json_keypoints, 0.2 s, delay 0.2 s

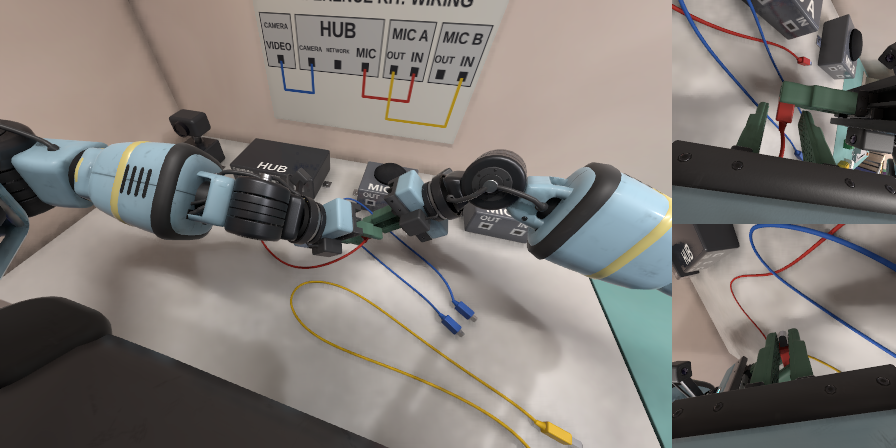R 523 54 87, 0 71 -70, 0 -70 -71, 12. L 495 57 86, 50 -61 -61, -4 -72 69, 36. Base. Camera 211 24 436, 63 20 -75, 31 -95 0
{"right": {"points": [522.8, -32.2, 171.0, 522.6, 64.7, 98.5, 522.5, 42.4, 75.7]}, "left": {"points": [435.7, 131.0, 159.7, 494.4, 37.2, 105.5, 496.3, 77.5, 66.8]}, "base": [0.0, 0.0, 0.000]}

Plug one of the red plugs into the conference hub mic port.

{"right": {"points": [522.8, -32.3, 170.8, 522.6, 60.6, 94.2, 522.6, 46.4, 79.7]}, "left": {"points": [435.6, 131.2, 159.8, 495.0, 50.3, 93.1, 495.7, 64.7, 79.3]}, "base": [0.0, -0.1, 0.000]}
